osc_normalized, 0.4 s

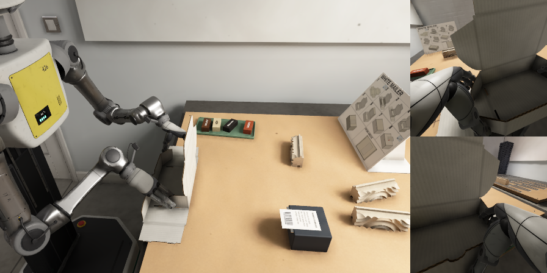R 495 -47 18, 40 32 -86, 73 -68 8, 104, tips 8 -20 128, 27 117 132, 5 128 128, -8 117 129. L 518 149 44, 4 -42 -91, -100 0 -5, 101, tips 9 6 132, 24 -117 131, 6 -105 135, -11 -110 131. Base. Camera 737 -811 805, -9 82 -56, 100 9 -2

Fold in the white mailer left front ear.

[0.000, 0.000, 0.000, 0.000, 0.000, 0.000, -1.00, 0.000, 0.000, 0.000, 0.000, 0.000, 0.000, 0.000, 0.000, 0.000, 0.000, 0.000, 0.000, 0.015, -0.054, 0.001, 0.000, 0.000, 0.000, 0.50, 0.032, -0.162, -0.020, -0.003, 0.158, 0.007, -0.001, 0.104, -0.013, 0.000, 0.043, 0.000, 0.000, 0.000, 0.000]
